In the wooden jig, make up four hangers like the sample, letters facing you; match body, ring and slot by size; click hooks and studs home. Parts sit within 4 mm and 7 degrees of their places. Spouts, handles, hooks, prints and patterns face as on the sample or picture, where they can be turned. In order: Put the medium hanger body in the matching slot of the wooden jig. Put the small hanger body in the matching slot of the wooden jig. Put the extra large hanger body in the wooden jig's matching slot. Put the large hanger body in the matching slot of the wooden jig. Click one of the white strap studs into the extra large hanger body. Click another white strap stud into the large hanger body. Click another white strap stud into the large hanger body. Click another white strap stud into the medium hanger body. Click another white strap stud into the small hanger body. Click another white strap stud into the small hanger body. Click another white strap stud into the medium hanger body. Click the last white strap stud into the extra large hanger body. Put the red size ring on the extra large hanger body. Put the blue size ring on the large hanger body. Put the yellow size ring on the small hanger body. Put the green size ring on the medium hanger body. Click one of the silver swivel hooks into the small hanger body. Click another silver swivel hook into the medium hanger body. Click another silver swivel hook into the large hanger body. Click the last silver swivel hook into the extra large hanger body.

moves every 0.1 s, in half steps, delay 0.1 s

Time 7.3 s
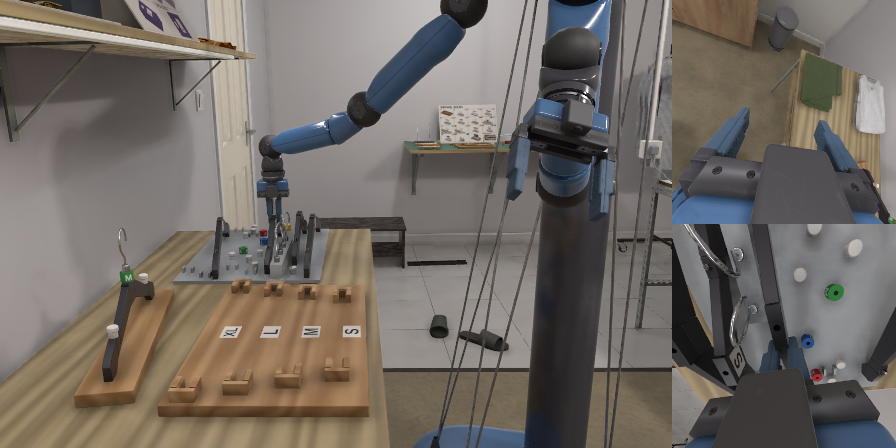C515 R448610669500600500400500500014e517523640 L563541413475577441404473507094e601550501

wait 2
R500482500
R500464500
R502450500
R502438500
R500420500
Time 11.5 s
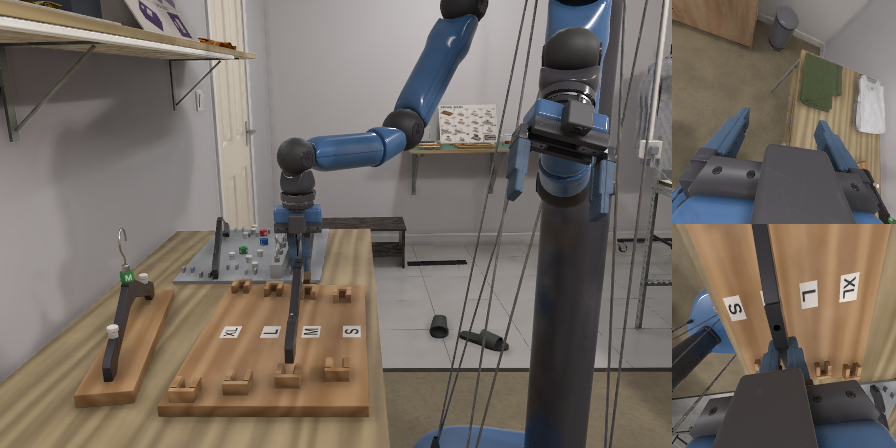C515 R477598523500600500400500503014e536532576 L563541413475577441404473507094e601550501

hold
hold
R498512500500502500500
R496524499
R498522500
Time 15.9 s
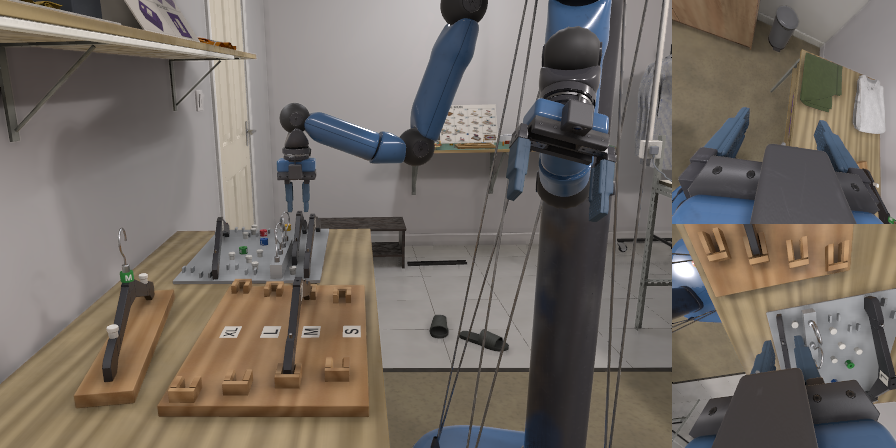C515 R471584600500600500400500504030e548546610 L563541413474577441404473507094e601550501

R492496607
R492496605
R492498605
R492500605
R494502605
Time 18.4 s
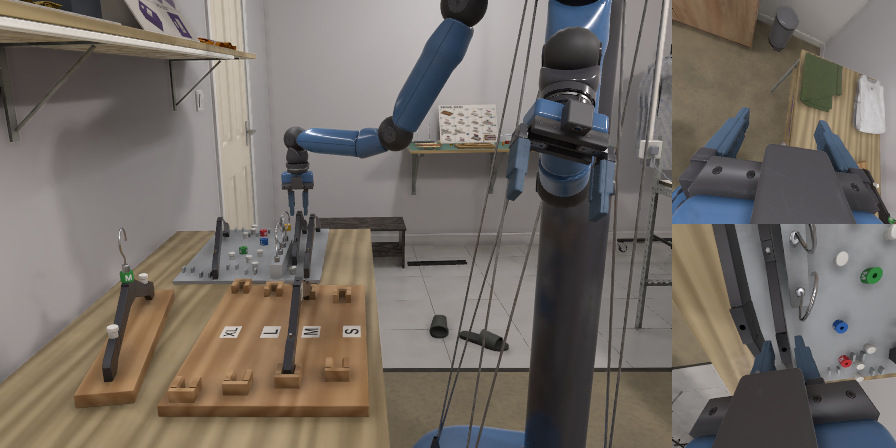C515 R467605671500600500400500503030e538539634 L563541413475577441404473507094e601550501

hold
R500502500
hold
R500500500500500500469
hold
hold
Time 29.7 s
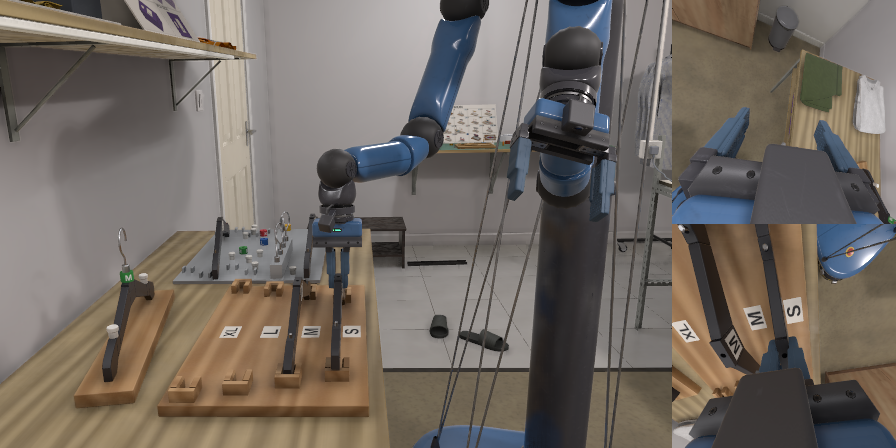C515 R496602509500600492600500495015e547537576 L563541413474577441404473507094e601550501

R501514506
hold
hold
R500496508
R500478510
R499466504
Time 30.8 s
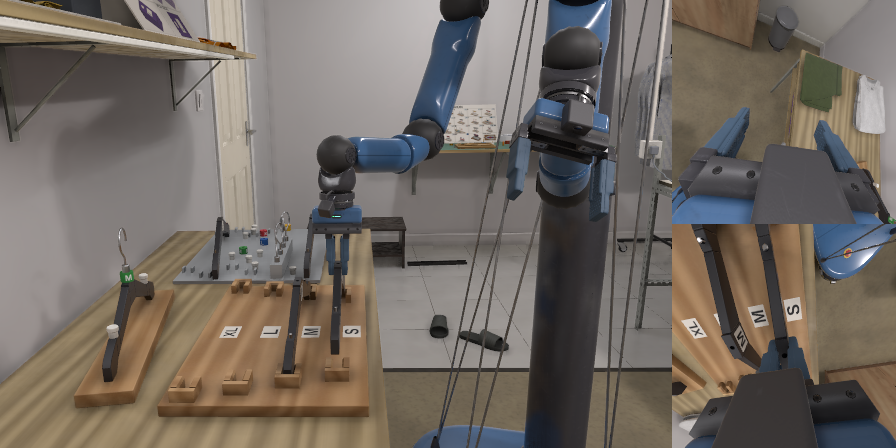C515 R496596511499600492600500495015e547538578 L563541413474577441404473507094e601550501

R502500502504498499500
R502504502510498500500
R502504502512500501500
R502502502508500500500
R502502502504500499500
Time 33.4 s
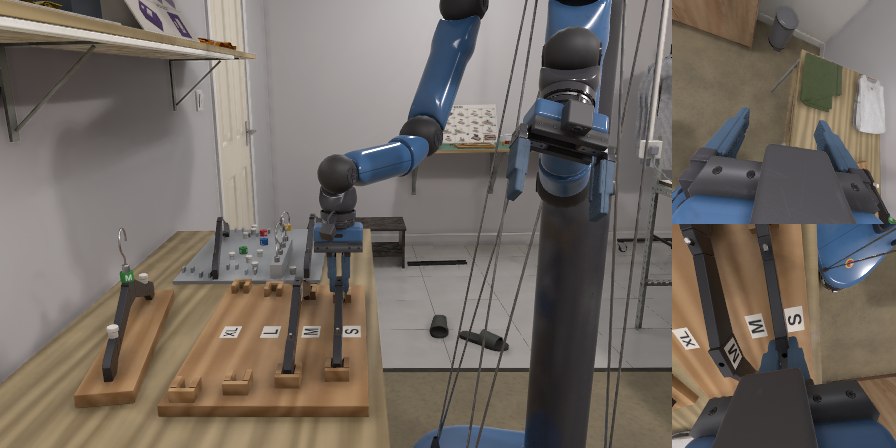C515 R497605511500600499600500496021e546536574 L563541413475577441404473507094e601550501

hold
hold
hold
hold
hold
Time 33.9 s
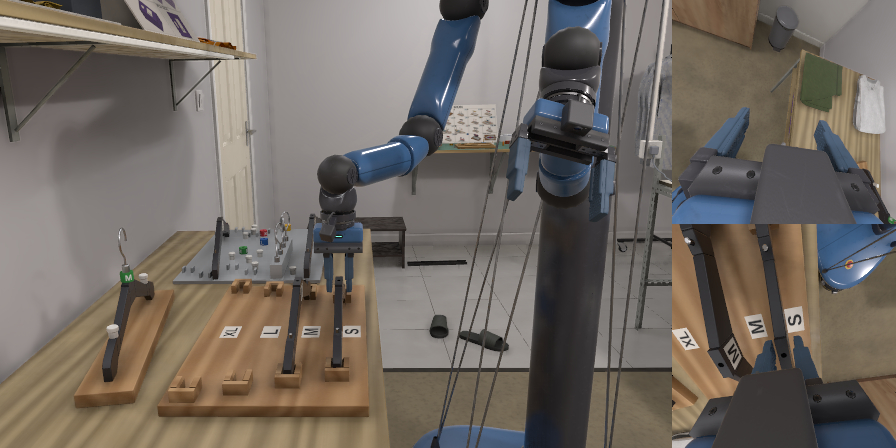C515 R497605511500600499600500496028e546536574 L563541413475577441404473507094e601550501

hold
hold
hold
hold
R500482500
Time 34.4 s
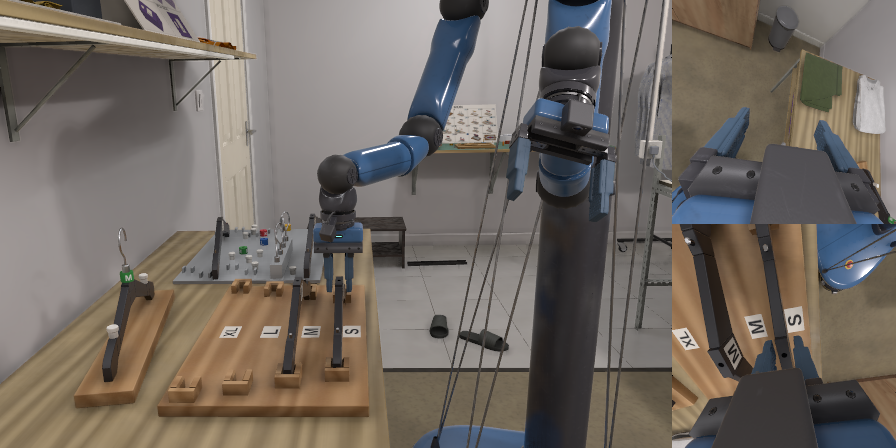C515 R497605511500600499600500496028e546536574 L563541413475577441404473507094e601550501

R499462504
R497452520
R496448542
R493452568
R488460588
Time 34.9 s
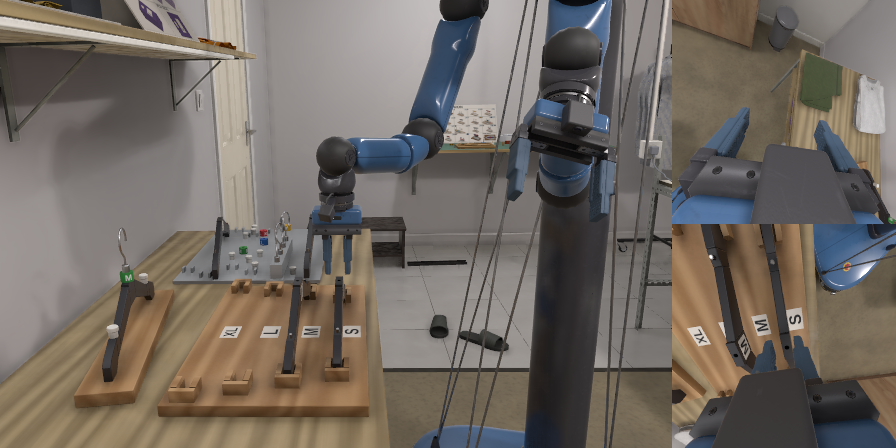C515 R496593518500600499600500496028e548540581 L563541413474577441404473507094e601550501

R487470600
R488476604
R486482606
R486484606502500502500
R486486606
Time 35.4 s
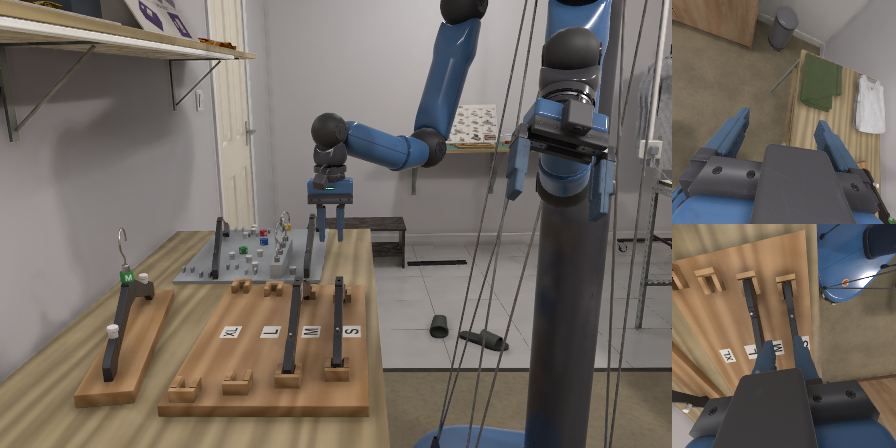C515 R493586542500600499600500496028e553545593 L563541413474577441404473507094e601550501

R486490606500500502500
R486492608499500504500
R486492607499500504503
R486494606501500504500
R486494606
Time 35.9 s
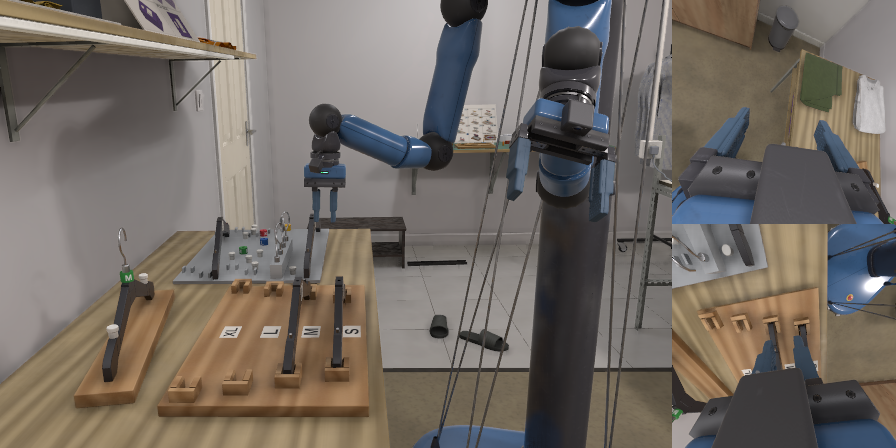C515 R489583571496600497600503496028e560549606 L563541413474577441404473507094e601550501

R484496607503500503500
R484496607
R486498606
R486498606504500501500
R486500608
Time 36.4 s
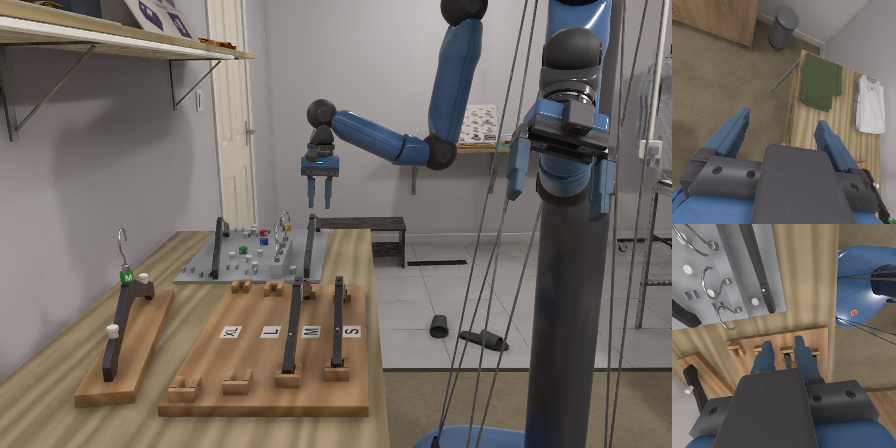C515 R485582601494600498600506496031e563550612 L563541413474577441404473507094e601550501

R485500609
R486502608502500498500
R486504608
R486508608503500497500
R486510607503500497500
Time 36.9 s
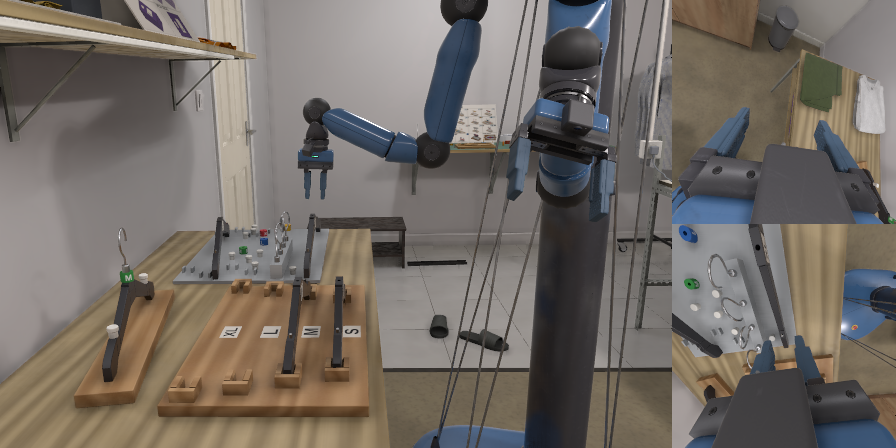C515 R481582630495600500600505496031e559549617 L563541413474577441404473507094e601550501

R487516602501500496500
R489524594501500494500
R491532576501500494500
R494538552
R496538526500500498500
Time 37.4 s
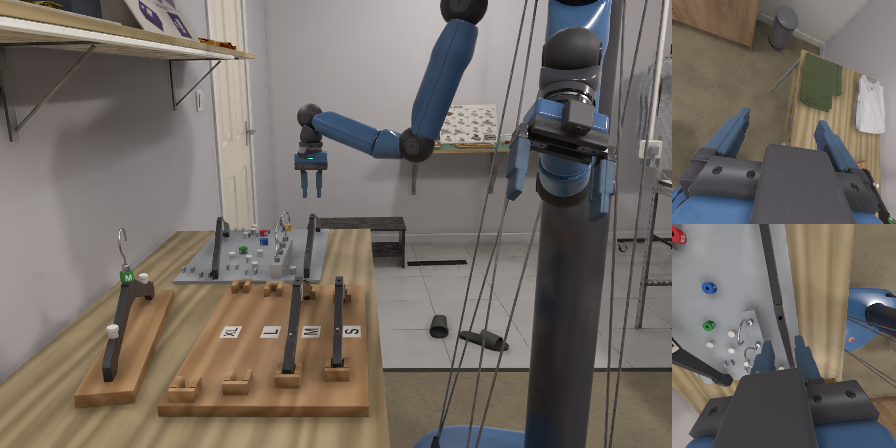C515 R478588656499600500600501496031e550546625 L563541413474577441404473507094e601550501

R498532508
R500516500
R500504498
hold
R500500500
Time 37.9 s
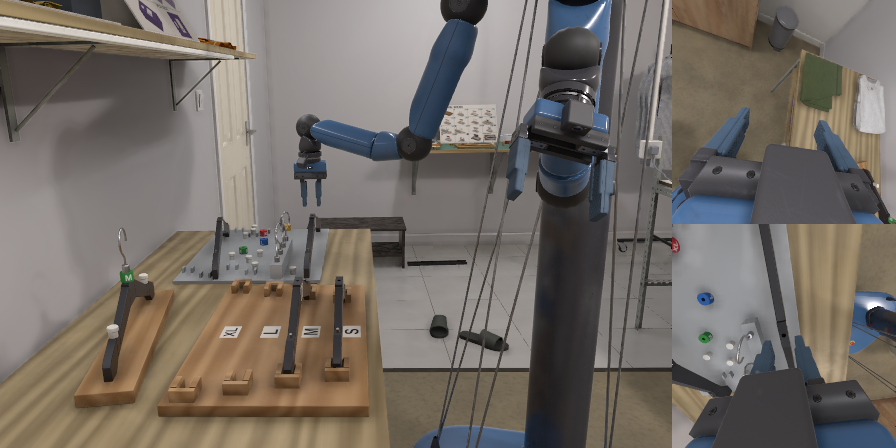C515 R477595660500600500600500496031e549546626 L563541413474577441404473507094e601550501

R500502500
R500512502
R500524502
R500534502
R502536502
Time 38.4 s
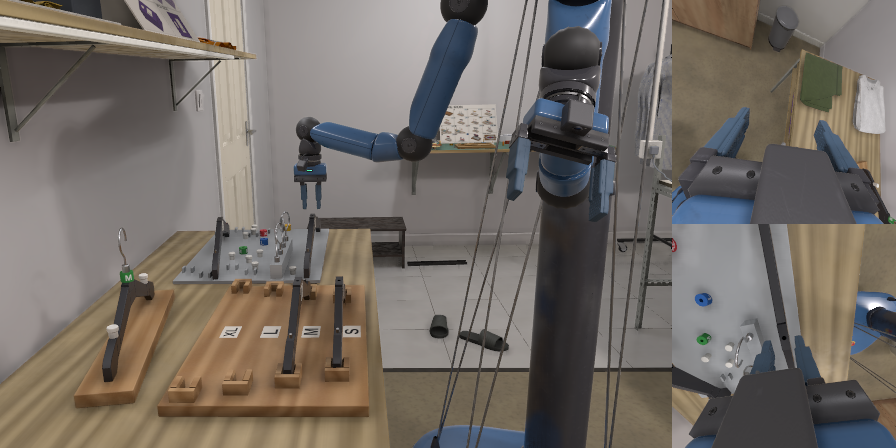C515 R477597660500600500600500496031e550546626 L563541413475577441404473507094e601550501

R500532502
R500526500
R500520500
R500516498
R500510500
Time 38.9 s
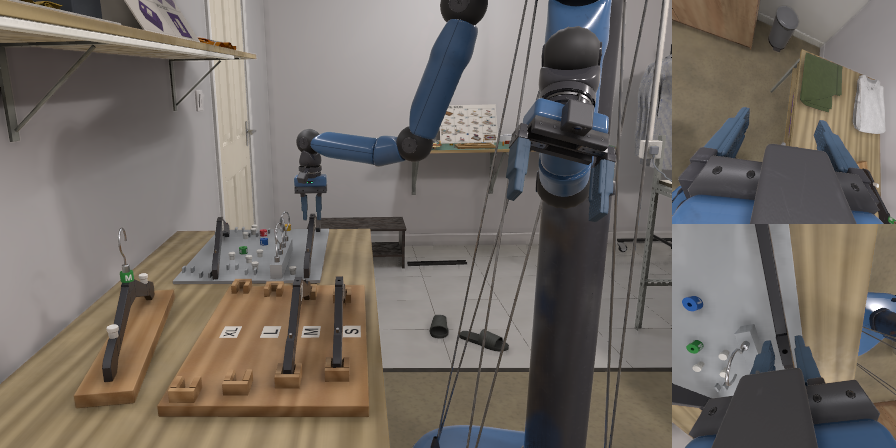C515 R477606660500600500600500496031e550546626 L563541413475577441404473507094e601550501

hold
hold
R500498500500498500469
hold
hold
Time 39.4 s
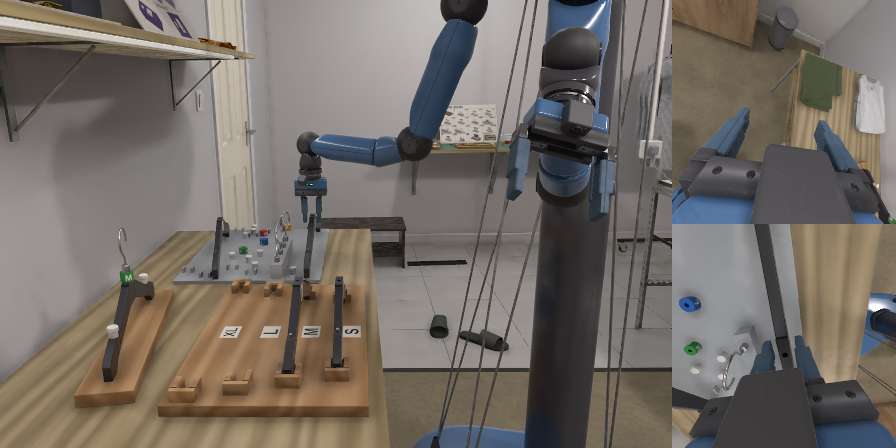C515 R477607660500600500600500497031e550546626 L563541413475577441404473507094e601550501

hold
hold
hold
hold
hold
R500482500
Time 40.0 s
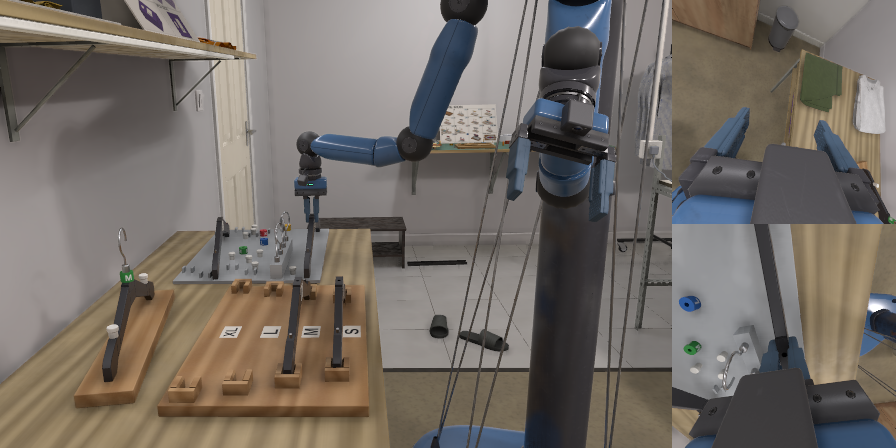C515 R477607660500600500600500497015e550546626 L563541413475577441404473507094e601550501

R500464500
R501450496500500502500
R500438490
R500426475501500504500
R499420459502500509500
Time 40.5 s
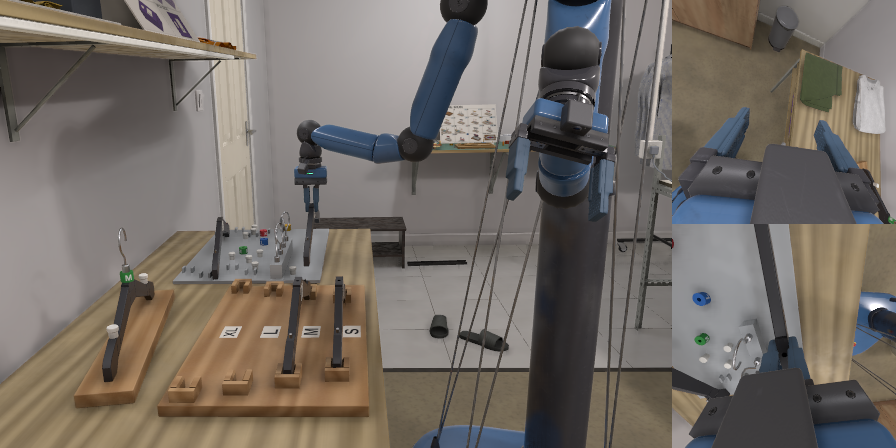C515 R477597659499600500600501497015e550546626 L563541413475577441404473507094e601550501

R500426438501502513500
R498434421501500515500
R499444414501500515500
R499452414500500516500
R497460423501500515500
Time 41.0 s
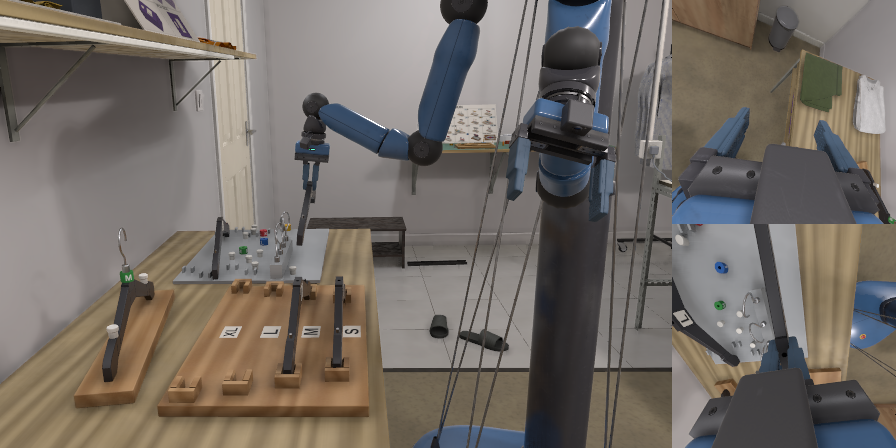C515 R477577641487599502599513497015e556548620 L563541413475577441404473507094e601550501

R498466436501500513500
R498476454500500510500
R498486471499500506500
R499492485
hold
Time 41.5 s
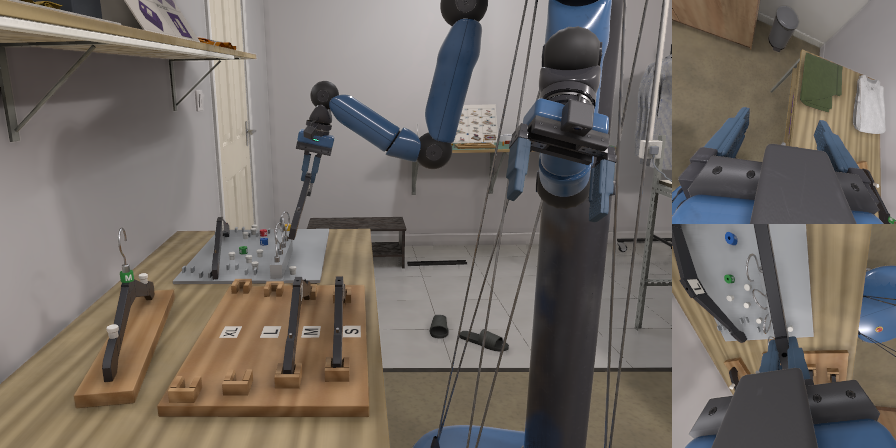C515 R477570626477597503597523497015e561549616 L563541413475577441404473507094e601550501

hold
hold
B503501500
B508502500
B514504500
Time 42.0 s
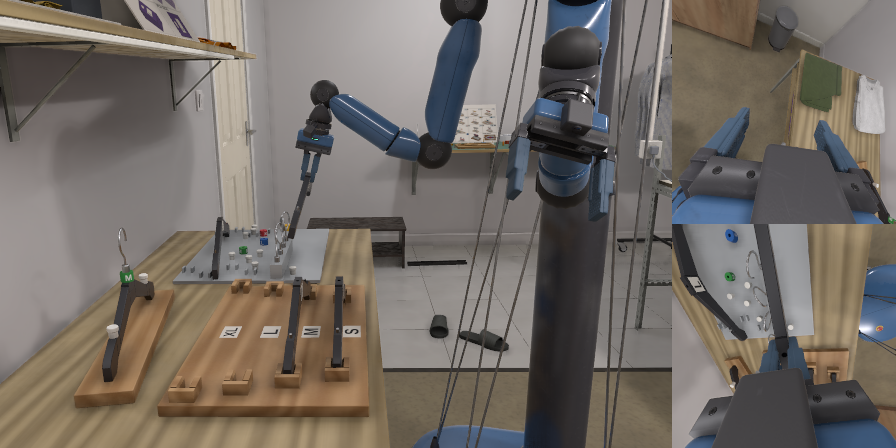C515 R476569625477597502597523497015e560549615 L562540413474576441404473507094e601550501

B520506500
B525507501
B529508501
B533509501
B535510500
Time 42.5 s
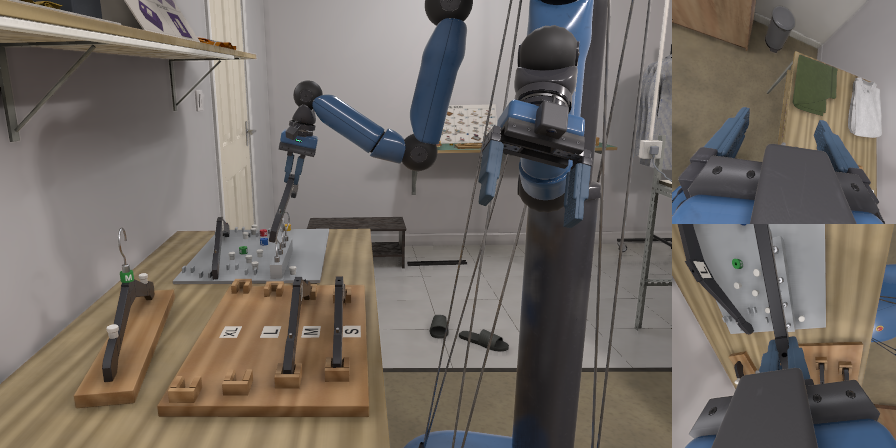C515 R464569618477597502597523497015e550549609 L551541406475577441404473506094e591550495

B536510500
B537511500
B537511501
B536510501
B534509501
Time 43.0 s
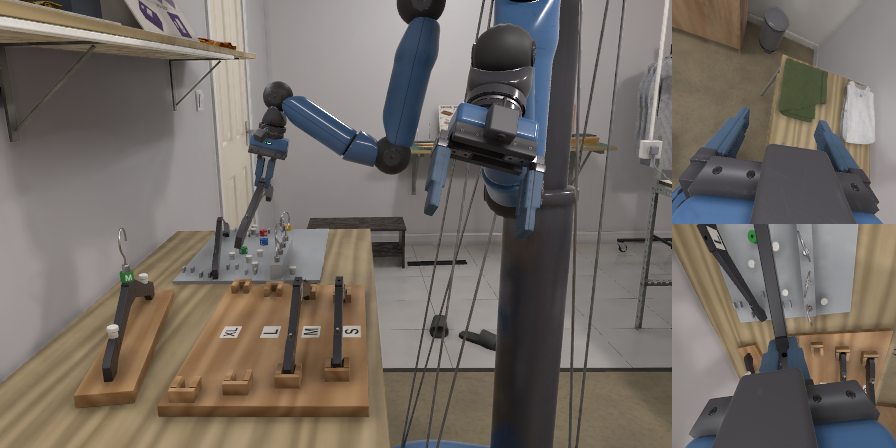C515 R446569606477597502597523497015e532549598 L533541395475577441404473506094e572550484

B532509500
B528508500
R504498501500500502500 B524507500
B518505501
R504496501 B513503500
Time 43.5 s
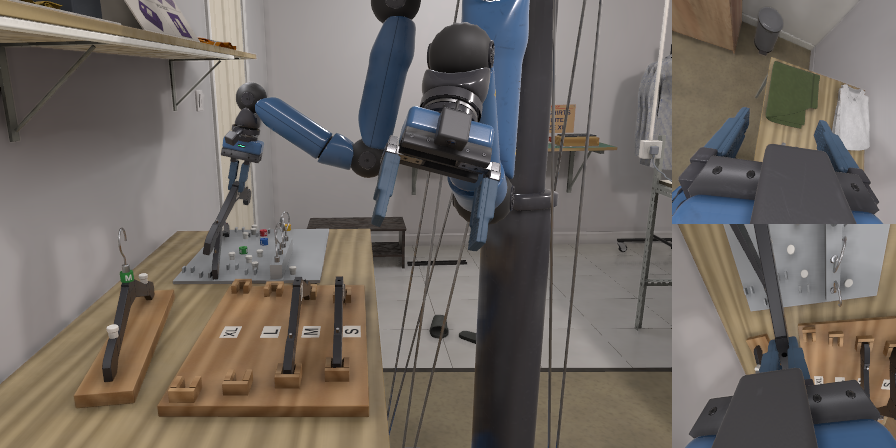C515 R430570597477597502597524497015e515549588 L518541386475577441404473506094e556550474

B507502500
hold
hold
hold
hold
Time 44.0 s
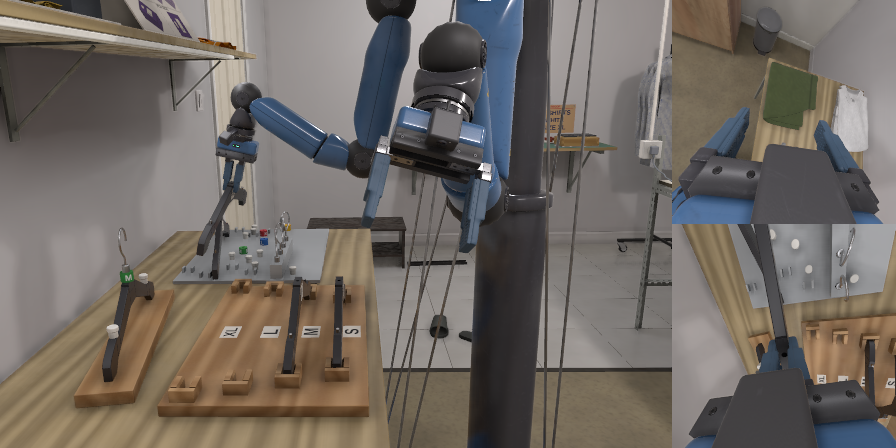C515 R429569596476597502597524497015e514549587 L517541385475577441404473506094e554550473

hold
hold
R500502482500500498500
R503504462
R504504441501500496500
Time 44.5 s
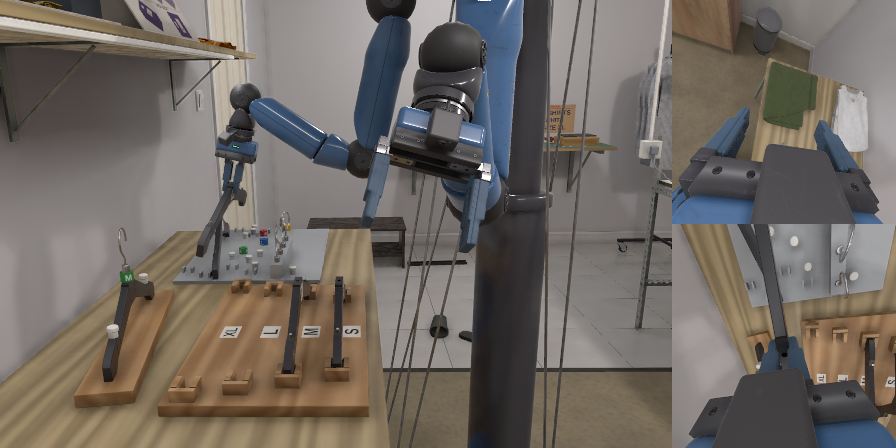C515 R429570594477597503597523497015e514549587 L516541385475577441404473506094e554550473

R505506425499500496500
R505508409497500495500
R503510400497500495500
R504510396497500495500
R506510397497500495500
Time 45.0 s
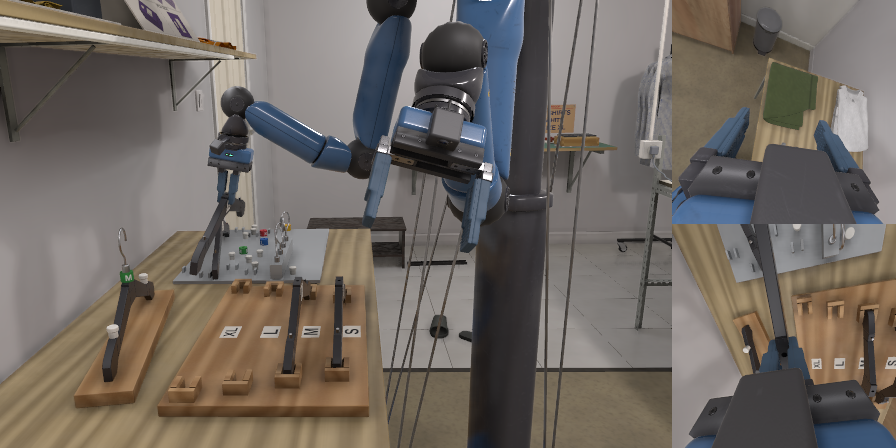C515 R430572570481598502598519496015e513549583 L517541385475577441404473506094e554550473

R506510395496498493500
R506510395496498491500
R506512397498500491500
R506516397498500491500
R505522399496500491500
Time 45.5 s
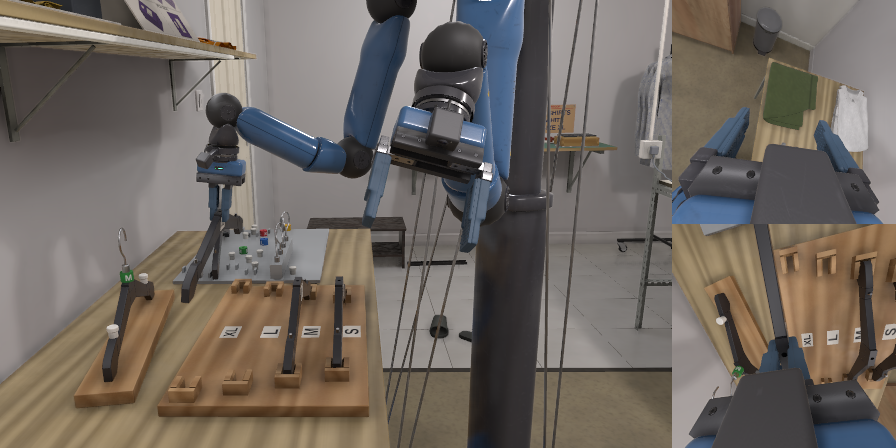C515 R432576541489599500599511496015e506547575 L517541385475577441404473506094e554550473

R504528402498500489500
R505538409500500490500
R505548419500500490500
R503554443500500492500
R501556467499500496500
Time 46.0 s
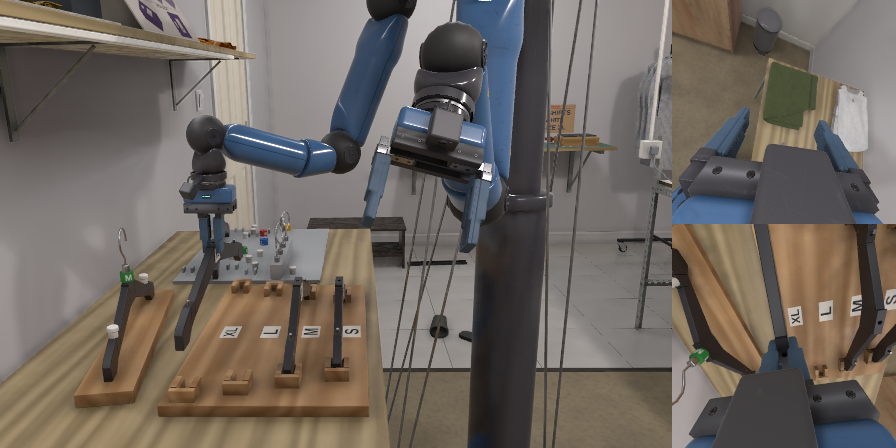C515 R433587517499600501600501496015e499542563 L517541385475577441404473506094e554550473

R501548486
R500532498
R501514502
hold
R500498500
